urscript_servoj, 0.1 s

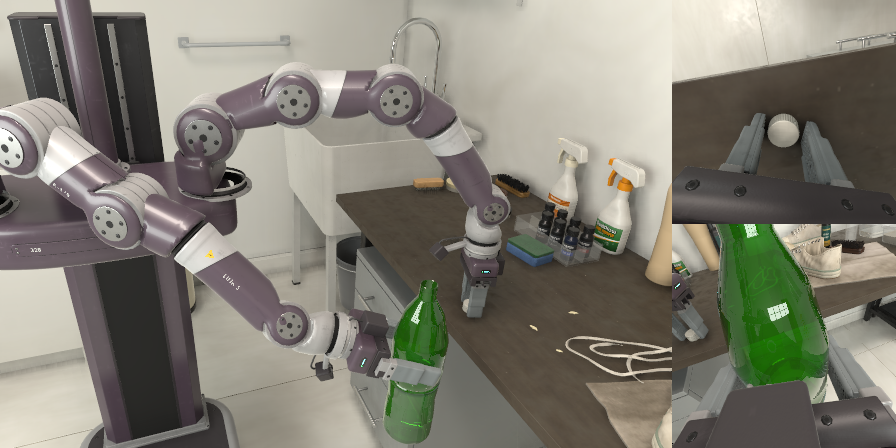R joints -56 79 33 18 -45 -28 34, 405 447 835, 23 92 -32, 97 -24 0, 82. L joints 70 67 9 67 0 36 0, 234 664 764, 1 1 -100, -94 34 0, 42. Torso joints 696. Camera 922 102 1368, -83 31 -45, 34 94 3
servoj([-0.9713, 1.3795, 0.5826, 0.3109, -0.7787, -0.4843, 0.5996]) # right
rq_move(32) # right
servoj([1.2213, 1.1748, 0.1543, 1.1631, 0.0055, 0.6370, -0.0068]) # left
rq_move(142) # left
set_torso([0.696])

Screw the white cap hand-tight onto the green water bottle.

servoj([-0.9711, 1.3740, 0.5887, 0.3110, -0.7760, -0.4865, 0.5969]) # right
rq_move(57) # right
servoj([1.2201, 1.1748, 0.1553, 1.1643, 0.0045, 0.6361, -0.0048]) # left
rq_move(250) # left
